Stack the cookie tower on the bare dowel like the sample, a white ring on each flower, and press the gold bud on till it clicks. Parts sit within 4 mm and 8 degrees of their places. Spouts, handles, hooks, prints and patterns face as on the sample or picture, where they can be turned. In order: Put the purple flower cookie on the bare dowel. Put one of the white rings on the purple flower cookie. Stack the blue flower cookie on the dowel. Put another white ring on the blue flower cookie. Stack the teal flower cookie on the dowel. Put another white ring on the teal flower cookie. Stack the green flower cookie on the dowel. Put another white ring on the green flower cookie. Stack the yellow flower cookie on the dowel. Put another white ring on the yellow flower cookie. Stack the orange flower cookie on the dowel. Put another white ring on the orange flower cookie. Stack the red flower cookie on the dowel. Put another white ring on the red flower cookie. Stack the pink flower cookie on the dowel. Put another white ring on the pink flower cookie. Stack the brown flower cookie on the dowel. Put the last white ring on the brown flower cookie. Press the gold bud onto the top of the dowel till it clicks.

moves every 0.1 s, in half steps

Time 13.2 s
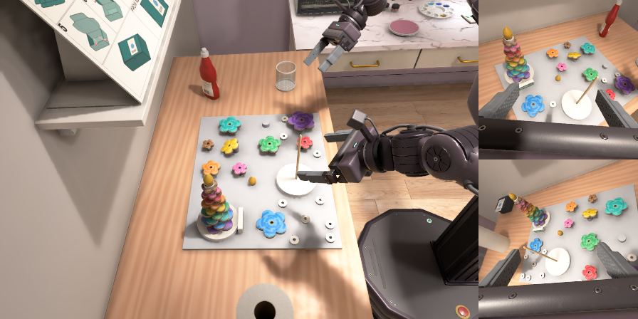C551 R537638441432560458480540590110e646605513 L527641367438560550560496580110e602583263

R476506471536462525500 L497500510490506508500
R478508470537464524500
R481510473534468521500
R484510476528472517500
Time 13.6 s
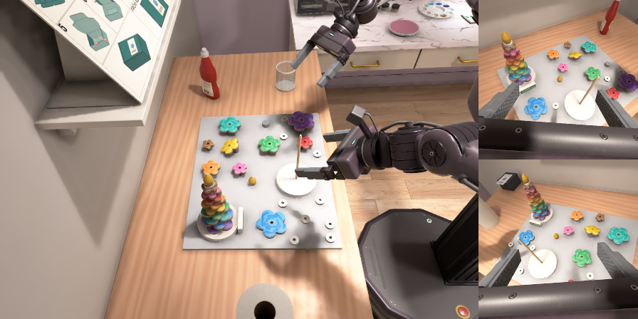C551 R532640435433560456452510587110e637599513 L527641367437560549562500579110e600582265

R489506483520480512500
R494504490512488508500 L502498499500502500500
R498500494506494504500
R501498497503498501500 L504498499500500500500
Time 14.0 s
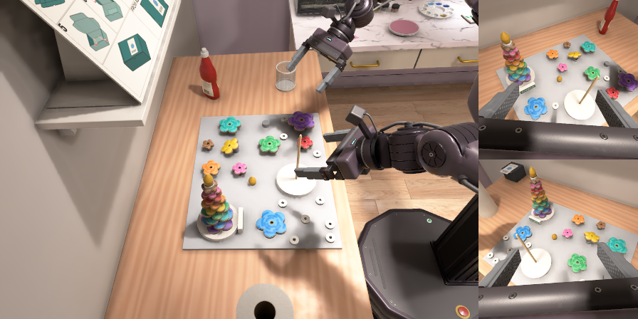C551 R530641432434560455444500583110e634596512 L527641367437560550562500578110e600582265

hold
hold
L502500499
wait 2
R504498499
R506496498 L504498499
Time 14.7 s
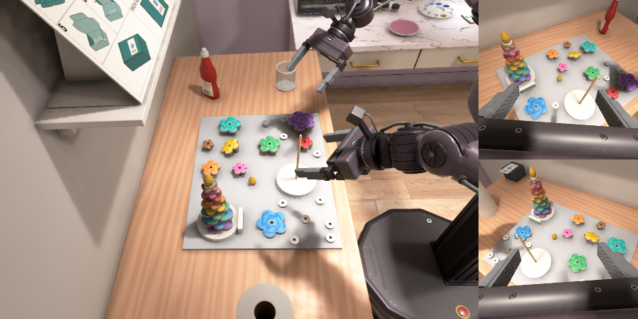C551 R530641432434560456444500583110e633596512 L527641367437560550562500578110e600582265

hold
hold
hold
hold
R502498499e496504500 L502498499e499498503
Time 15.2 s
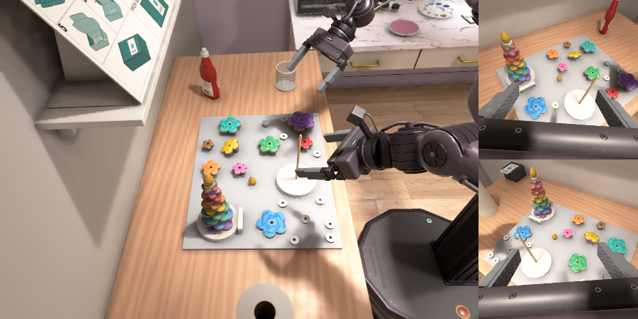C551 R530641432434560456444500583110e634597512 L527641367437560550562500578110e600582265

Re496510500 Le501504504
Re496518500 Le503514503
R502496499e495522498 L502496499e505520502
Re495524498 Le505522502
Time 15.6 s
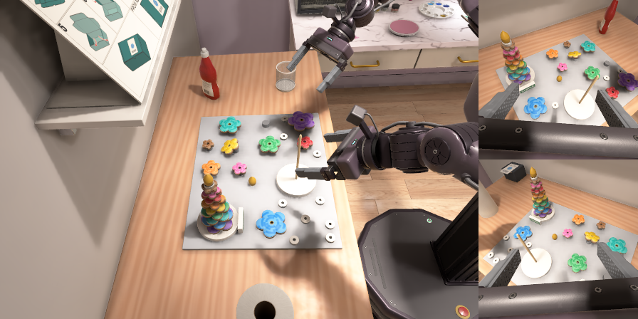C551 R530641432434560456444500583110e634600512 L527641367437560550562500578110e601584265

Re495526498 Le505524502
Re493524498 Le505524502
R502498499e493522498 Le503522503
Re493518498 L502498499e503518503
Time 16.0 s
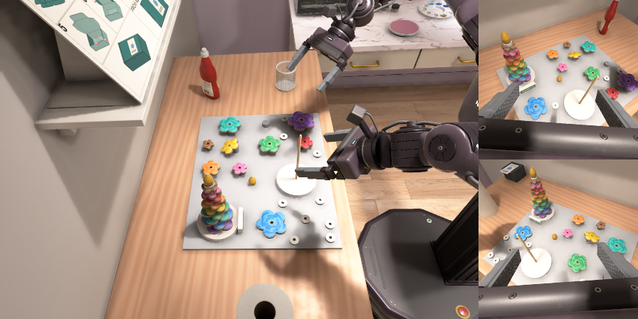C551 R530641432434560455444500583110e633606512 L527641367437560550562500578110e603590265

R502500499e495514498 L504500499e501516502
Re495508498 L501500497e501510502
L502500499e499504503
hold
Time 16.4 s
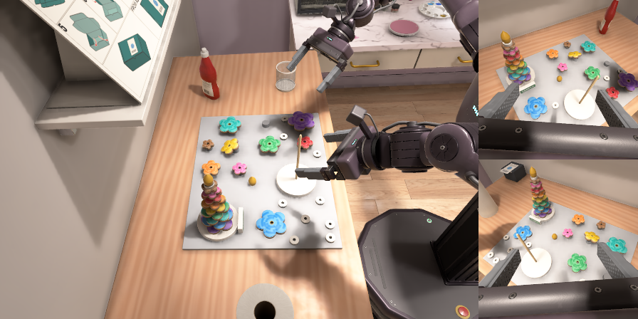C551 R530641432434560456444500583110e633609512 L527641367437560550562500578110e603592265

hold
hold
R505516507502500499500 L495518498500504500493
R509536518 L487540499497510499500
R510560531503500497500 L474564499497518497500
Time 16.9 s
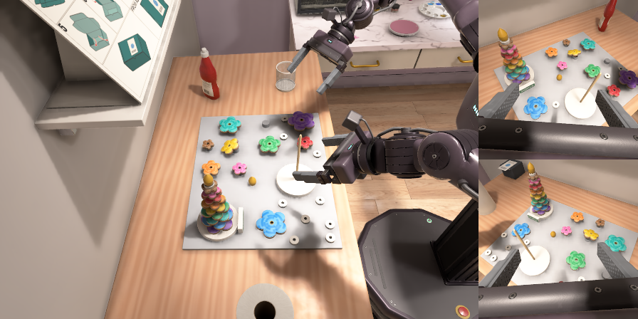C551 R531645434434561456444500583110e634611512 L526646367439561551565500576110e602594265

R514580540502500495500 L466584501495524498500
R514588546502500495500 L463596499494526496500e465526514
R516590547504500494500 L463598499494526496500e459522522
R517592549504500494500 L463596498497526497500e455524528
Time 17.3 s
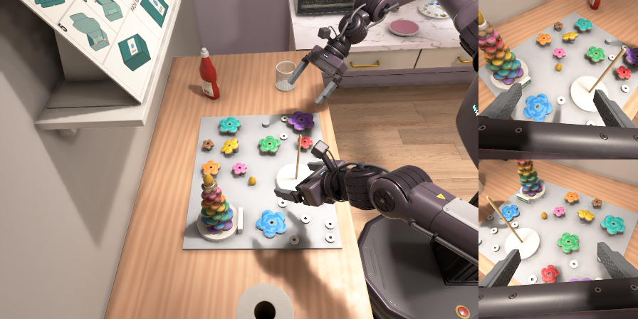C551 R533664444437565458444500583110e642619513 L517666367452565559578501562103e595600268

R516592547504500494500 L463596498497526497500e451530534
R516590545504500494500 L463594498495526498500e451544534
R516588545504500494500 L464594497494526496500e450548541
R514576540503500497500 L469582497495522498500
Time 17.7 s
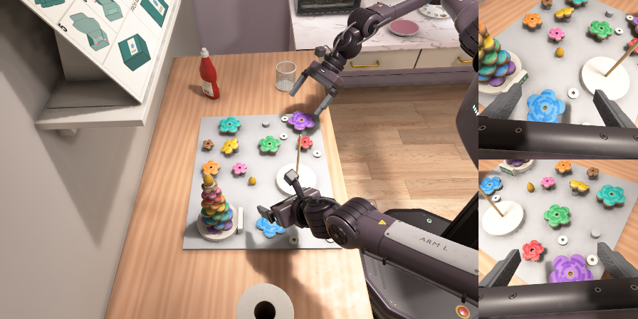C551 R536684455440569459444500583110e646623513 L508688367467569565589500545103e584608276

R512562532503500497500e496494501 L474568499497518497500
R511542522e491492504 L482546498497512499500
R507524512502500499500e491494504 L490528497498508501500
R504510505 L497512497
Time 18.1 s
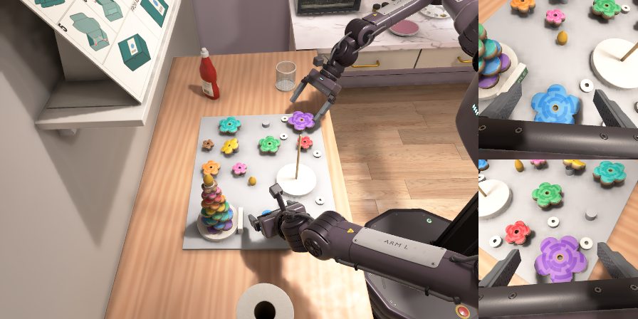C551 R538695461441570460444500583110e647622513 L504699367475570566594500535103e578613283

L501502497500500500500
R502498499 L504498499
hold
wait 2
L501498497
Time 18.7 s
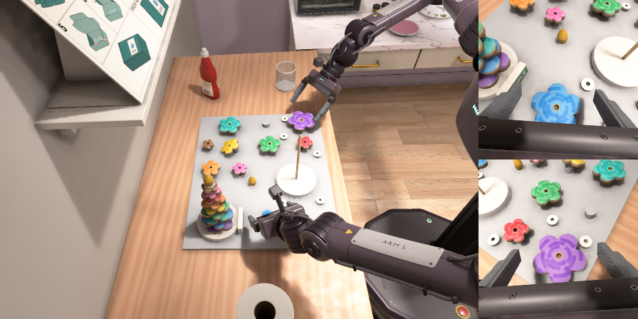C551 R538696461441570461444500583110e647622513 L504700367475571566594500535103e578613283

L499496498
hold
L502498499
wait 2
R501512497
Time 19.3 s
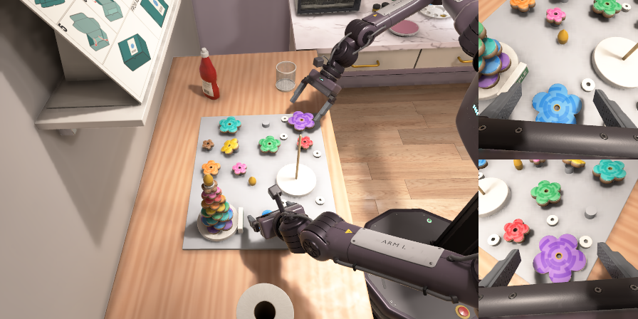C551 R538696461441570461444500583110e647622513 L503700367475571566594500535103e578613283

R500528496
R501534497
R502534499
R501528497500498500500
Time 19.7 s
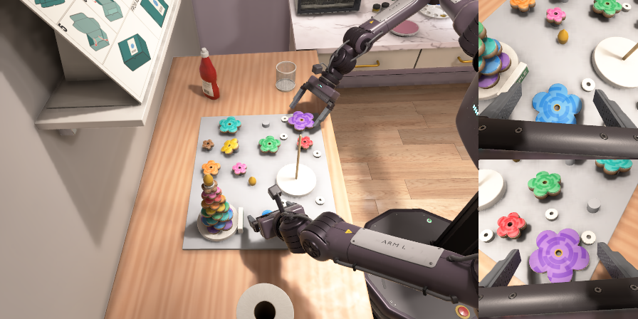C551 R538703460441570460444500583110e643621513 L503700367475571566594500535103e578613283

R504522499
R502510499500500500500
hold
hold
R501496497500500500477
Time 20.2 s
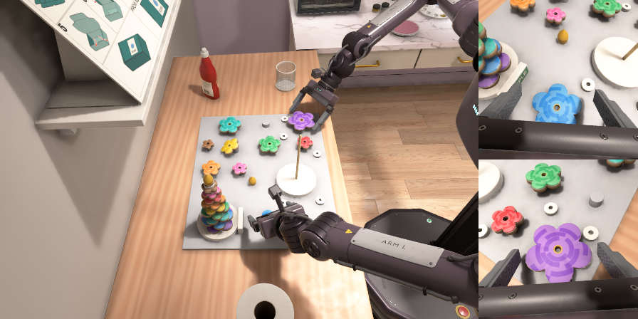C551 R538706461442571460444500583110e641621513 L503700367475571566594500535103e578613283

hold
hold
R502498499
hold
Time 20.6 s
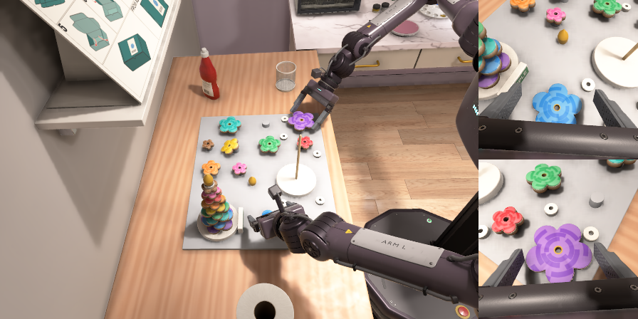C551 R538706460442571460443500582093e641621513 L503700367475571566594500535103e578613283

hold
R502496499
R502478499
R502456493500500500496
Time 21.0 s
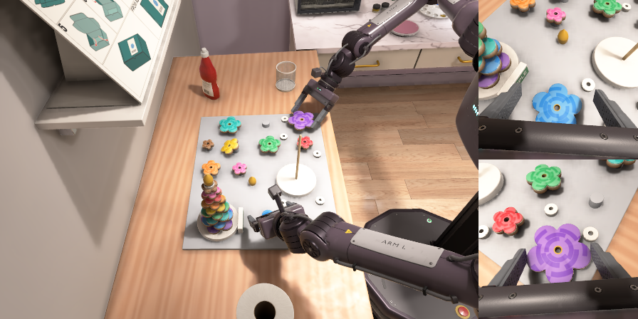C551 R538704461442571460444500583090e642621513 L503700367475571566594500535103e578613283

R500430478
R494410462
R491408445
R489414433
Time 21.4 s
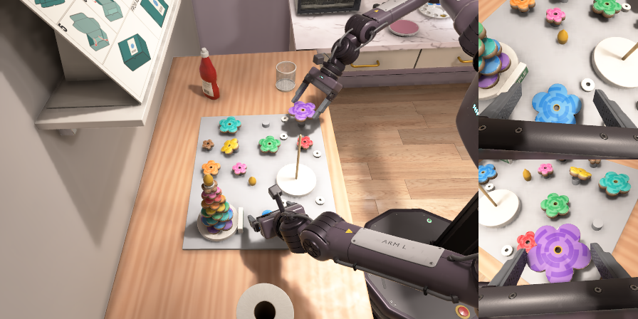C551 R537687453442571460444500583090e643620513 L503700367475571566594500535103e578613283

R487416430
R487416428
R487418428
R488420425
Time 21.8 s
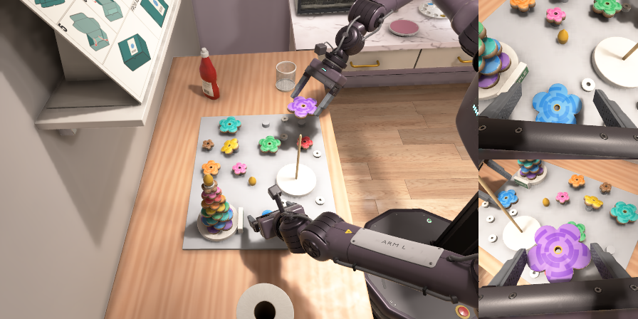C551 R533669437442571460444500583090e632615512 L503700367475571566594500535103e578613283

R488424421
R486434415
R482460406
R482484400e407448449
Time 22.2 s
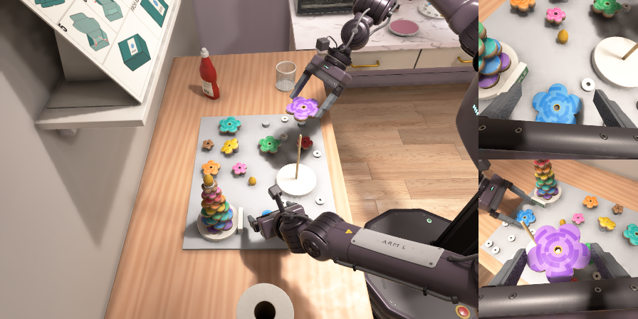C551 R530655419442571460444500583090e615605506 L503700367475571566594500535103e578613283

R485498407e416458445
R487502423501502502500
R492504447
R496502467
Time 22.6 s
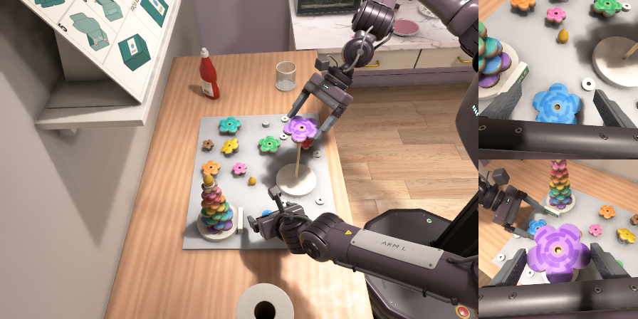C551 R527656401441571461444500583090e600598495 L503700367475570566594500535103e578613283

R500500485
hold
hold
hold
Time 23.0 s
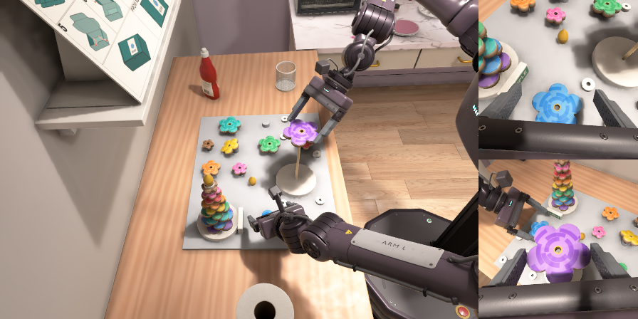C551 R526656399441571461444500583090e598597494 L503700367475571566594500535103e578613283

hold
hold
R501498502
hold
R503498501
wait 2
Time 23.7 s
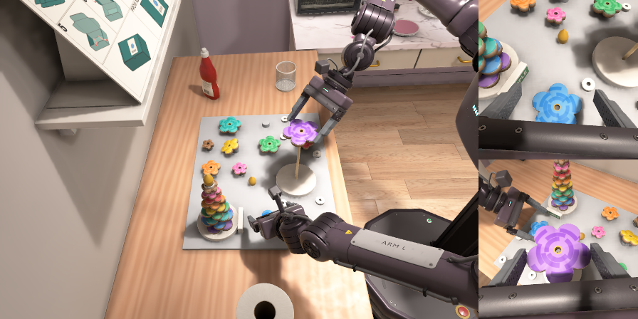C551 R526656399441571461444500583090e598598494 L503700367475571566594500535103e578613283

R502508499
R502520499
R503536501
R503548501
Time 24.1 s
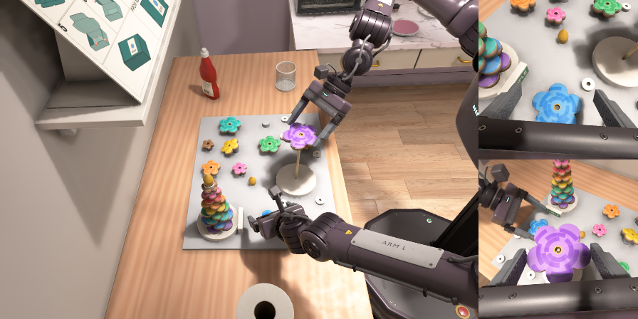C551 R526661399441571461444500583090e598600494 L503700367475571566594500535103e578613283

R503568501
R502584499e484536498
R502592499e483540496
R503594501e485540495
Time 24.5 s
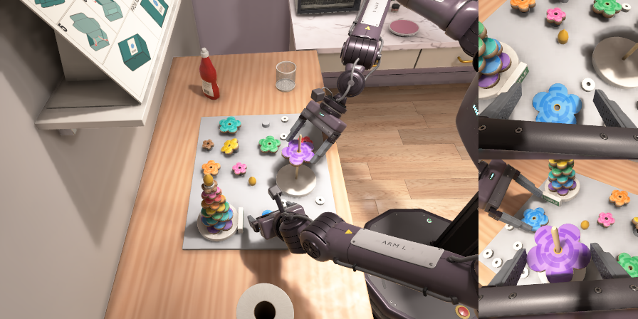C551 R526679399441571461444500583090e595607494 L503700367475571566594500535103e578613283

R503592501
R504588500
R504578500
R502564499
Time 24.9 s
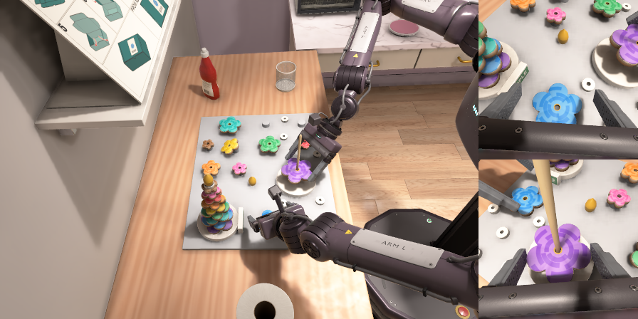C551 R526699399441571461444500583090e592617492 L503700367475571566594500535103e578613283

R503546501
R503528501
hold
R503504501
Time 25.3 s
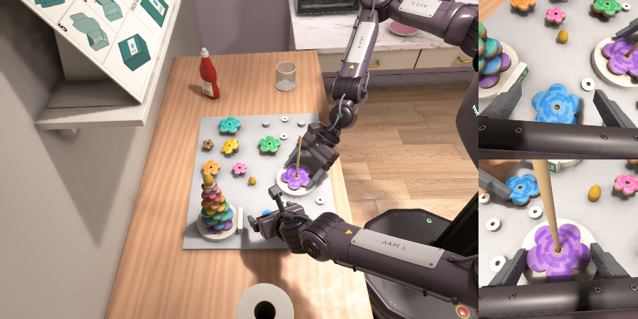C551 R526705400441570460444500583090e591621492 L503699367475571566594500535103e578613283

hold
hold
R500498500500500500500
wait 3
R502498499
hold
hold
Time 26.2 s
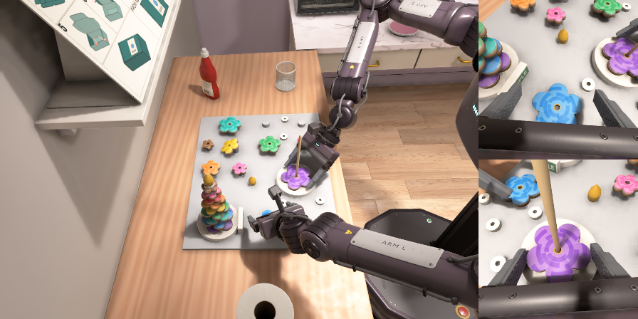C551 R526705399441570460444500583090e591621492 L503700367475571566594500535103e578613283

hold
R503498501500500500517
hold
hold
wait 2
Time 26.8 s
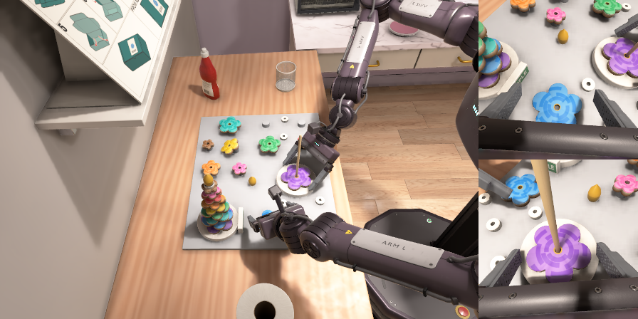C551 R526705400441570460444500583107e591620492 L503700367475571566594500535103e578613283

hold
R504498500
R514490509
R524482523
R526478545
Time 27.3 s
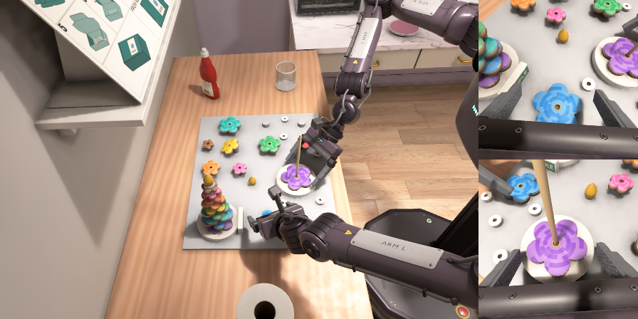C551 R530703403441570460444500583107e594620495 L503700367475570567594500535103e578613283

R522478567502498499500
R506484586502496499500
R491494598
R485498603498498501500
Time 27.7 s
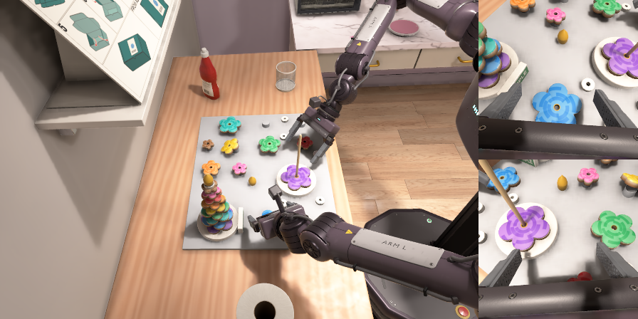C551 R529700423442571460443500582107e610618505 L503700367475571566594500535103e578613283

R485498603500496500500e559496524
R485496603500496500500e552492518
R484496601e545504517
R485498603500498500500e539510512
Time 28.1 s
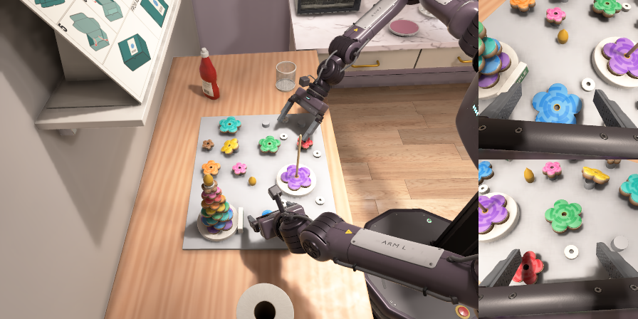C551 R525700446443571458441500580107e623618510 L503700367475571566594500535103e578613283

R487498598502496499500e526508507
R489496586e517504504
R490496568500498500500
R495498547
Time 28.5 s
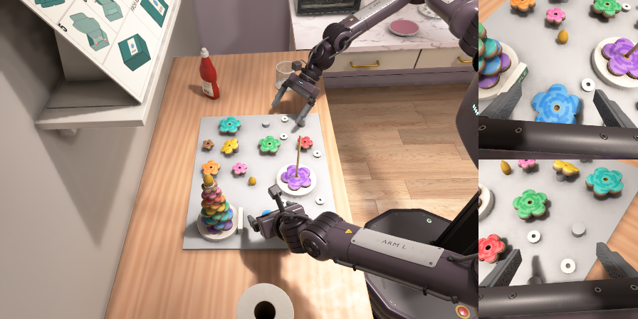C551 R522700465444571457439500579107e629619512 L503700367475571566594500535103e578613283

R498498529
R500498511
hold
R501498497
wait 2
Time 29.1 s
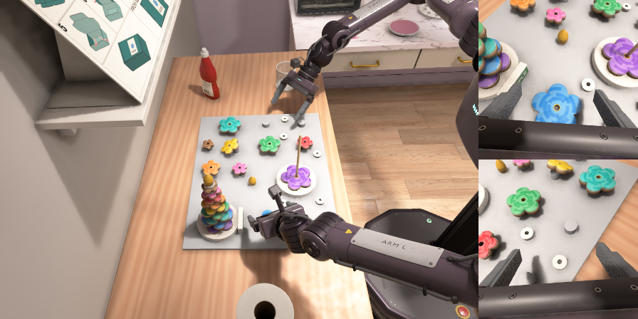C551 R522700466444571457439500579107e630619512 L503700367475571566594500535103e578613283

hold
R501498497
R500496496
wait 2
R502500499500500500460 L502500499
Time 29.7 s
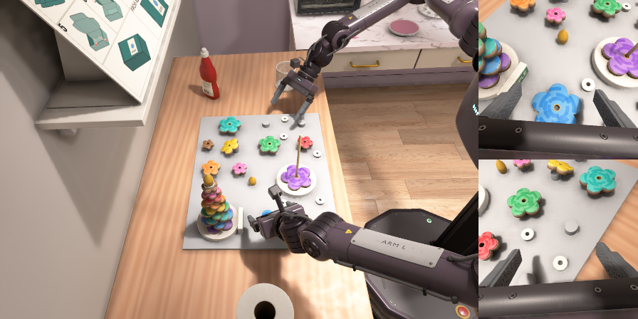C551 R522699466444571457439500579107e629619512 L503700367475571566594500535103e578613283

R502502499500500500460 L504514499
R502506499500500500460 L504528499
R502512499 L504534499
R504518499500500500460 L501534497
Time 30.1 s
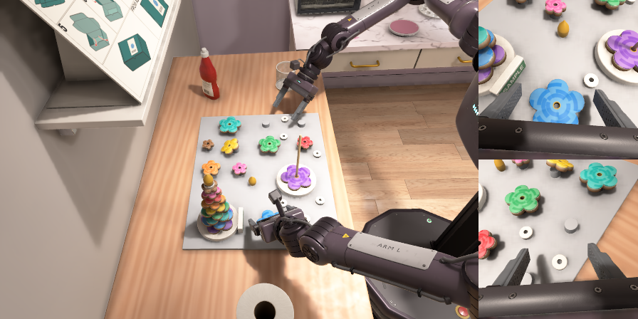C551 R522702466444571457439500579076e629619512 L504706367475571566594500535103e577616284

R504518499500500500461 L501530497
R501518497 L502522499500500500500
R501516497 L502510499
R502514499
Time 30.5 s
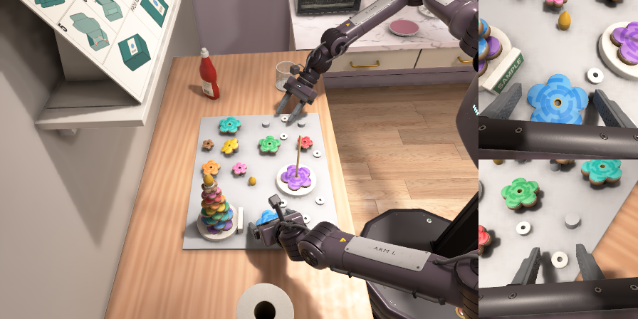C551 R522706466444571457439500579044e627620511 L503709367476570567594500534103e576619285

R502514499
R501514497
R502512499
R502512499
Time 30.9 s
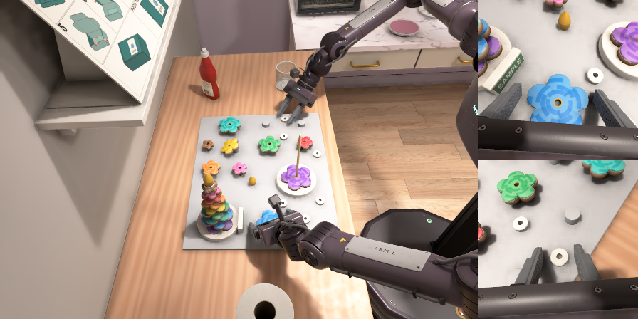C551 R522709466444571457439500579044e626621511 L503709367476570567594500534103e576619285

R502508499
R501506497
hold
hold
R502502499502500499476
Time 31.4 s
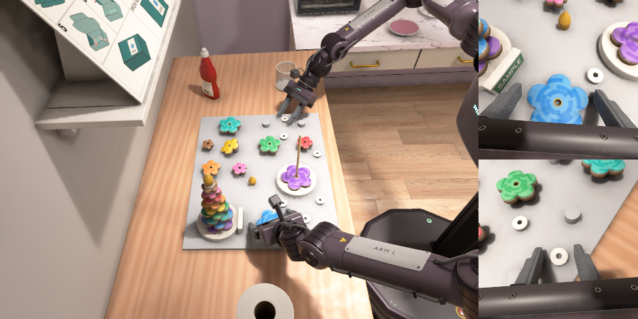C551 R522710466444570457439500579044e625621511 L503709367476570567594500534103e576619285

R502498499
hold
R500496500500500500500
hold
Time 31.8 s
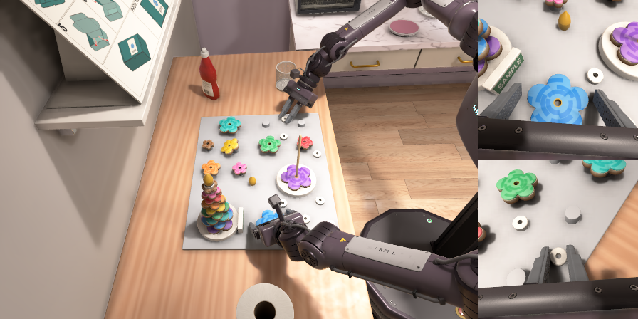C551 R522709466444571457439500579023e625621511 L503709367476570567594500534103e576619285

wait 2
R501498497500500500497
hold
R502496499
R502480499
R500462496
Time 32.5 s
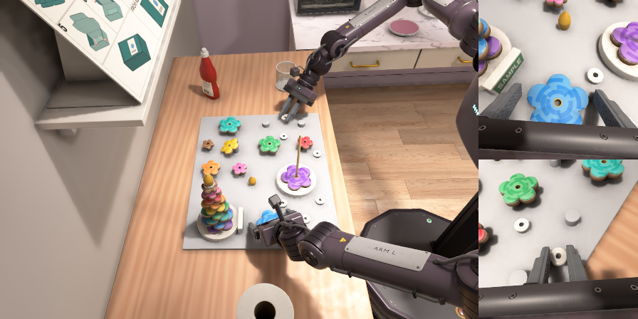C551 R522707466444571457439500579022e626621511 L503709367476570567594500534103e576619285

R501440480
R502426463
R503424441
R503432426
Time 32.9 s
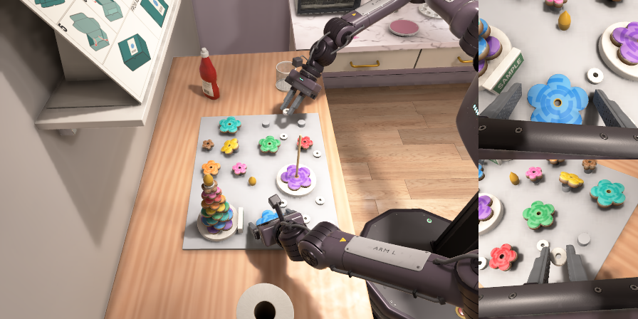C551 R522691456444571457439500579022e629619512 L503709367476570567594500534103e576619285

R503438419e478482494
R503438419e472478494
R503436419500500500506e467480492
R503438421e461476488
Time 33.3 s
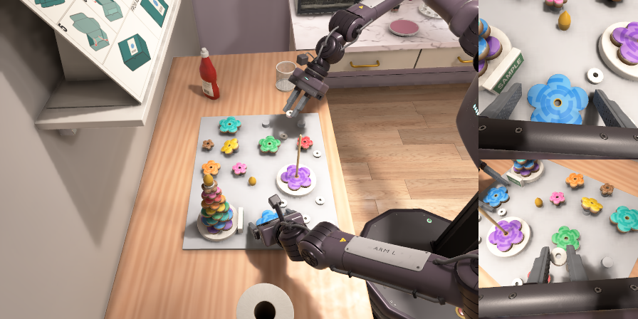C551 R523678439444571457439500579023e624615511 L503709367476570567594500534103e576619285

R503438421
R503436419
R505438419
R505438421
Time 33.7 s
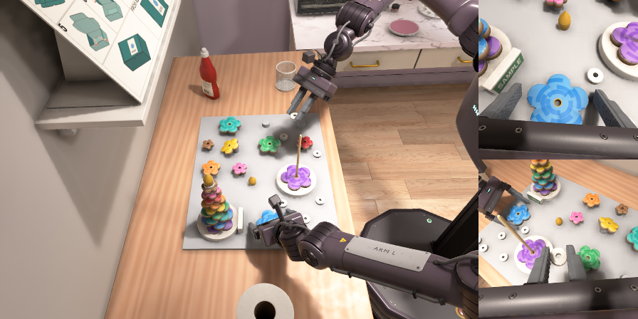C551 R524664421444571457439500579022e615609507 L503709367476570567594500534103e576619285

R505444419
R502452418
R502468424
R502484435e453474463
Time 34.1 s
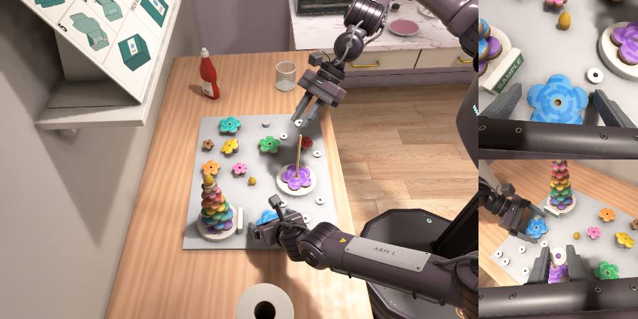C551 R525655404444571457439500579022e603602499 L503709367475570567594500534103e576619285

R503496452e465484471
R504500471e477492481
R503502486
hold
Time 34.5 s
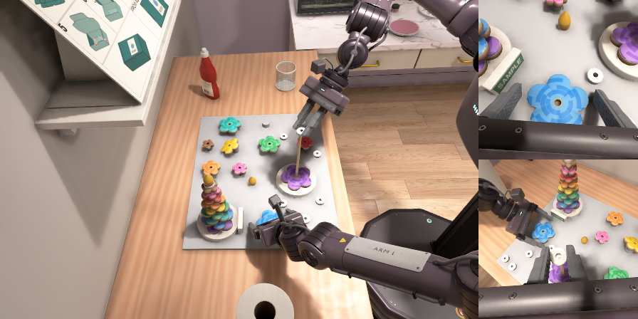C551 R525655398444571457439500579022e598599494 L503709367475570567594500534103e576619285

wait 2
R503498501
hold
R501498504
hold
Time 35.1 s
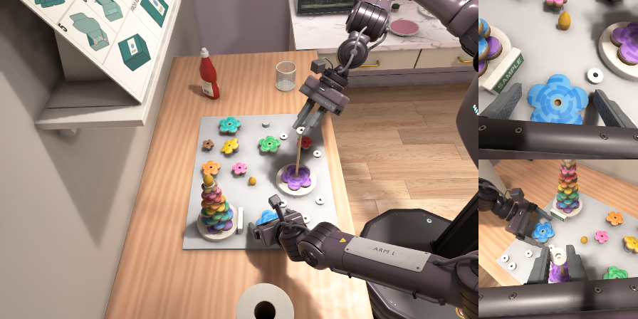C551 R525655398444571457439500579022e598599494 L503709367475570567594500534103e576619285

hold
hold
R502508499
R502520499
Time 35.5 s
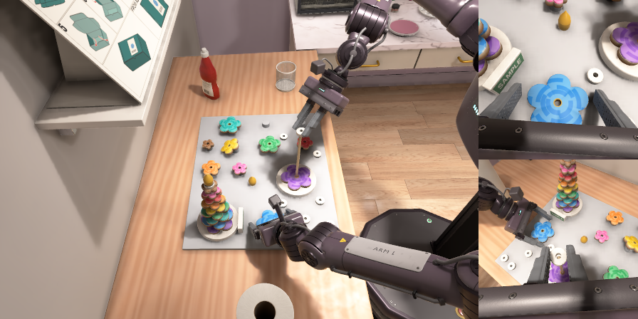C551 R525657398444571457439500579022e598599494 L503709367475570567594500534103e576619285

R502532499
R502542499
R503564501
R503582501
